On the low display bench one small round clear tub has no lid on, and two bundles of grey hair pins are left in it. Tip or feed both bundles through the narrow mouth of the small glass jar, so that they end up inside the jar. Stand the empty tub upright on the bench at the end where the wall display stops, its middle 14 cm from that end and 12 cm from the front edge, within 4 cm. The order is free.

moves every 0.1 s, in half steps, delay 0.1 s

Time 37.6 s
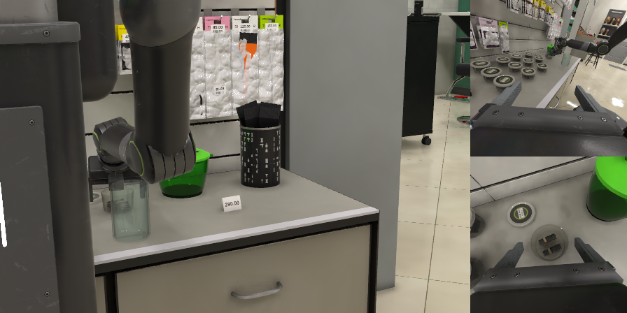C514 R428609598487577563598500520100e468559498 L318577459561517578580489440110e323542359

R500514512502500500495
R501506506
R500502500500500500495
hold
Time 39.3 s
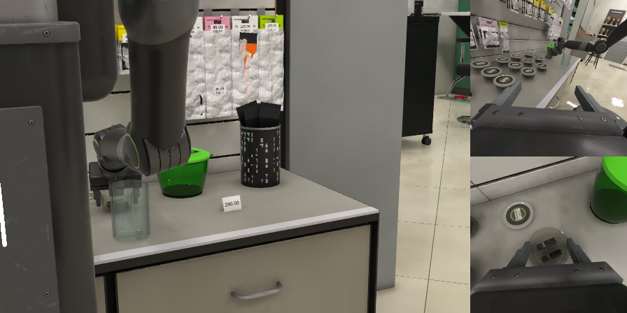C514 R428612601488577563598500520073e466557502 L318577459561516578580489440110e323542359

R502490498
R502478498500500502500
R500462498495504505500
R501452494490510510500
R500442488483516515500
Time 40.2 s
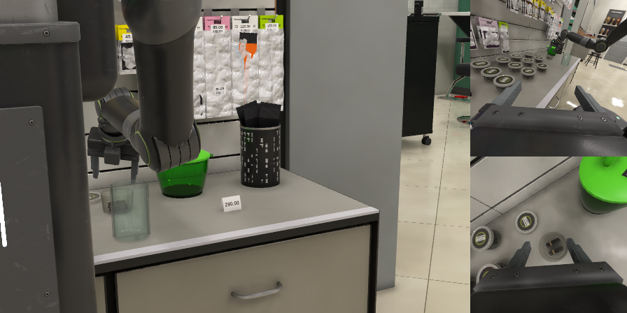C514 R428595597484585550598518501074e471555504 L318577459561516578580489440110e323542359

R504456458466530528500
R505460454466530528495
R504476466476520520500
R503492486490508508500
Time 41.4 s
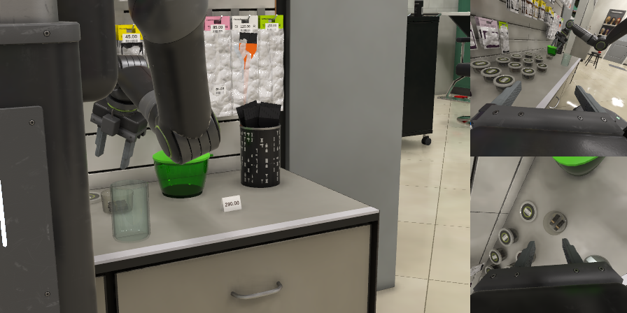C514 R429584586473591531588537469055e478553508 L318577459561517578580489440110e323542359

R505520493512488490540
R505524493519484485540
R505524495524480480538
R505526497525476478500
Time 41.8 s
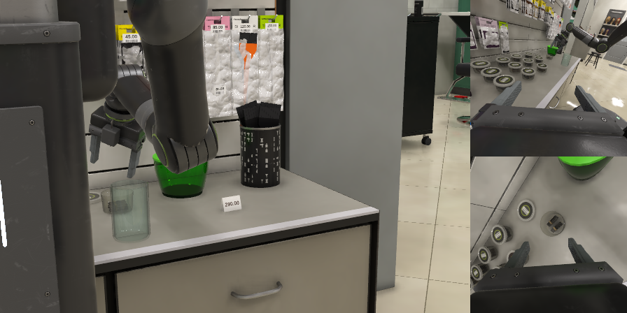C514 R429589585477590537593532480086e477557502 L318577459561517578580489440110e323542359

R504526501527476477500
R503526505527476477500
R502526511527474477500
R499528518527476479500
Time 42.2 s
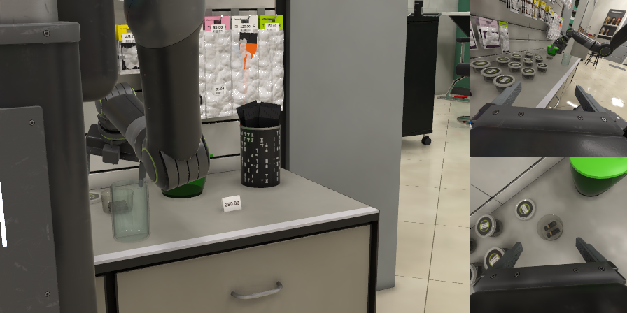C514 R430595585485585551599516503110e474561494 L318577459561517578580489440110e323542359

R497532526522480482500
R496536534514486489495
R495542538507494495500
R495542536
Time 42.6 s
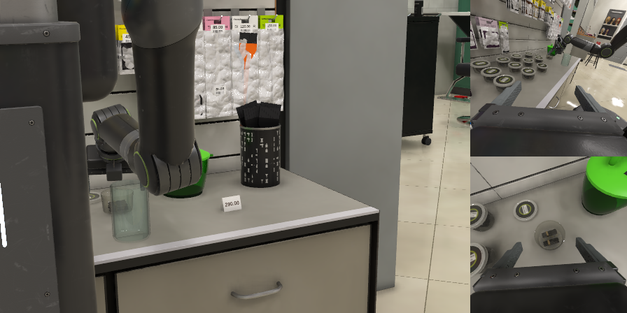C514 R429602591487578562598501520110e471562493 L318577459561517578580489440110e323543359

R494536531
R498528522
R499518514500500500495
R500508508
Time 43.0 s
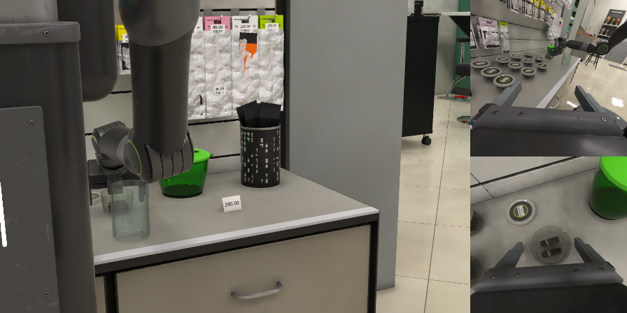C514 R428611598487577562598500520105e467558499 L318577459561517578580489440110e323543359

R502502502500502500495
hold
R500500500500500502495
hold
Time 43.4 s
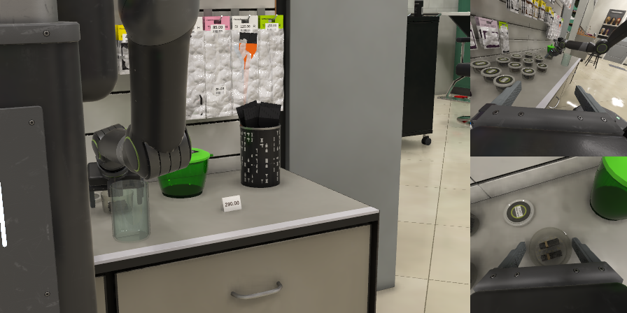C514 R428612599488577562598500519095e466558500 L318577459561516578580489440110e323542359

R502498498500500500495
hold
R500498498500500500495
hold
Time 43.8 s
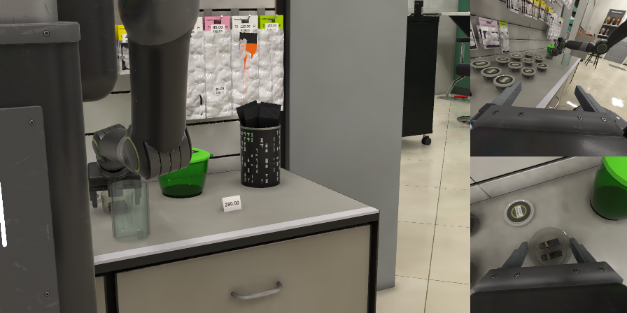C514 R428612599488577562598500520085e467558500 L318577459561517578580489440110e323542359

R502500500502500500495
R502500500
R502500498500500500495
hold
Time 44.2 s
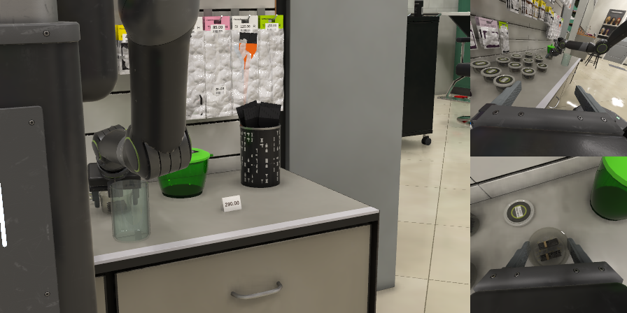C514 R428612599488577563598500520075e467558500 L318577459561517578580489440110e323542359

R500498498500500500495
hold
hold
R502498500
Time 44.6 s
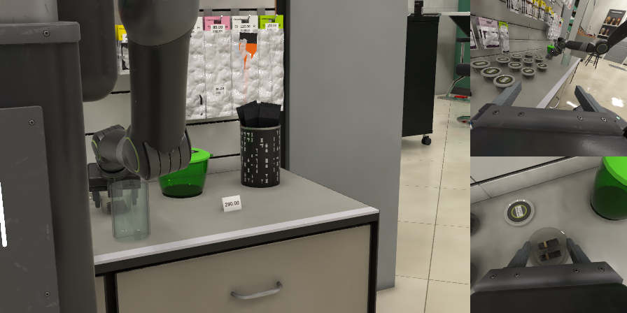C514 R427612599488577563598500520072e466558500 L318577459561516578580489440110e323543359

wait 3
R502488500
R502476498498500502500
R501464496495504505500
R502454492490510510500
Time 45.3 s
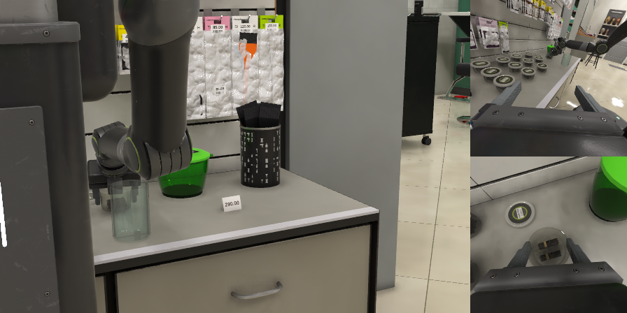C514 R428610599487577562598500520072e467558500 L318577459561516578580489440110e323542359

R502446488482516517500
R503440484475522522500
R502440478471526525500
R501442472468528526500
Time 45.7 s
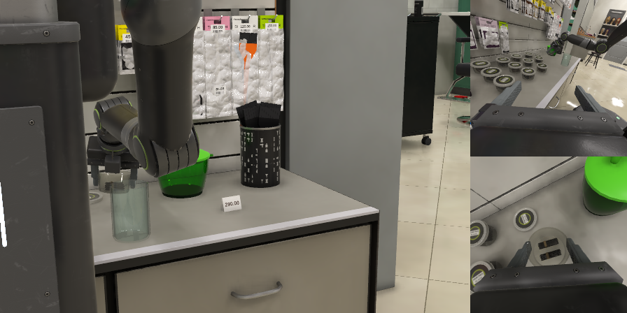C514 R428599597485583554599514507072e470557502 L318577459561516578580489440110e323542359

R503448466466530528500
R504454460466530528500
R506462456466530528500
R505466454466530528500
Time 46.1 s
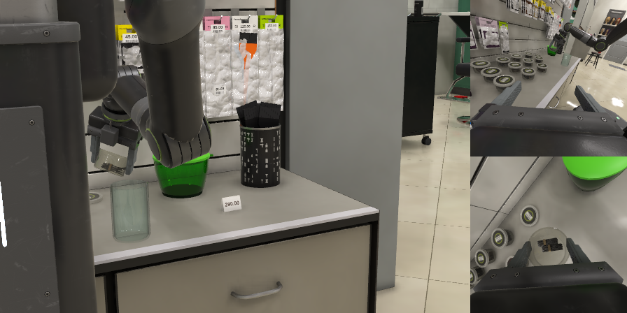C514 R428587589477590537593532480072e475554507 L318577459561516578580489440110e323542359

R506470450466530530500
R506474448466530530500
R504480446466530530500
R505482442466530530500
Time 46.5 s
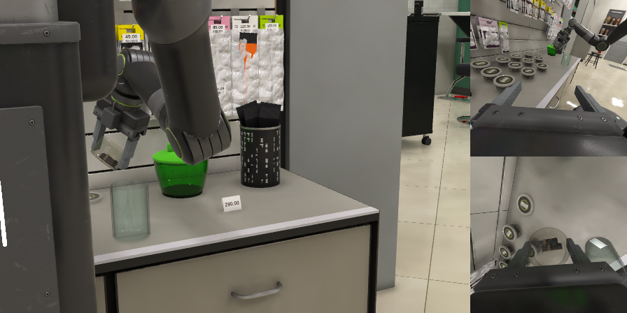C514 R429581579464591521576542450072e484553507 L318577459561516578580489440110e323543359

R506486438466530528500
R506492436466530528500
R506496436468528526500
R508500438473524525500
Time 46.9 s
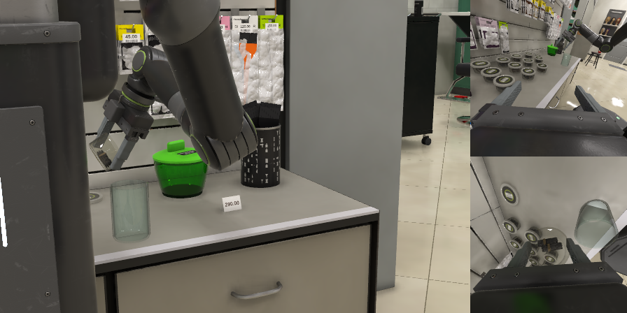C514 R430578565448585508553540425072e494555502 L318577459561516578580489440110e323543359

R507504444478520520500
R507504452483514515500
R505504464490510510500
R505504476495506507500
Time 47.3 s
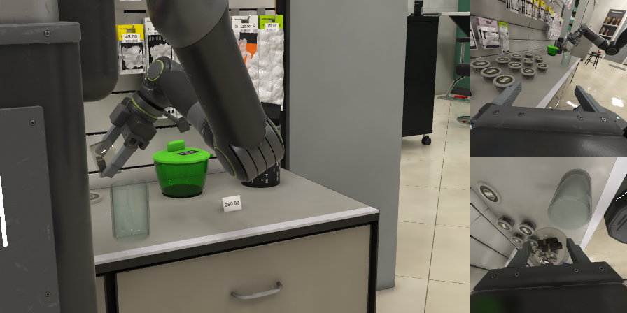C514 R431578553436577503534532412072e504557492 L318577459561517578580489440110e323543359

R503502486
hold
hold
hold
